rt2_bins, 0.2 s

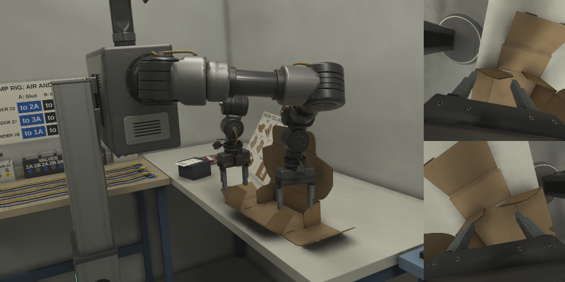R 478 -193 83, -3 -1 -100, -98 20 3, 89. L 391 40 103, 0 0 -100, 100 7 0, 74. Base. Camera -185 -1114 540, 39 90 -21, 91 -41 -7

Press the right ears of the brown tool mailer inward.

0 128 128 128 128 128 128 47 138 128 122 128 128 128 83 128 128 128
